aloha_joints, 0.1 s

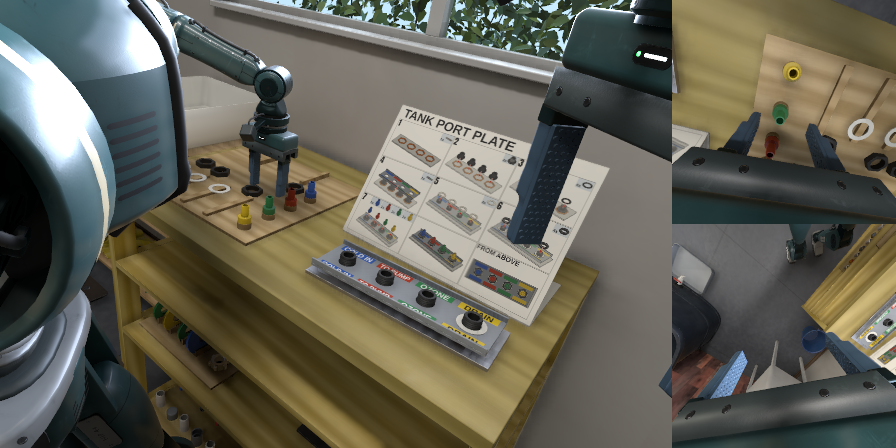R joints -18 132 36 106 -49 89 -144, 383 -291 1226, 0 0 -100, 0 100 0, 110. L joints 56 100 -75 121 85 -71 64, 293 450 945, 1 1 -100, -67 74 0, 64. Torso joints 451. Base. Camera 198 -449 1341, 24 85 -46, 97 -20 13
[0.982, 1.753, -1.310, 2.115, 1.481, -1.240, 1.123, 0.58, -0.306, 2.298, 0.620, 1.857, -0.855, 1.554, -2.521, 1.00, 0.451, 0.000, 0.000, 0.000]

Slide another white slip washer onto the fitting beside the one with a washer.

[1.019, 1.895, -1.407, 2.079, 1.535, -1.169, 0.939, 0.58, -0.306, 2.298, 0.620, 1.857, -0.855, 1.554, -2.520, 1.00, 0.451, 0.000, 0.000, 0.000]
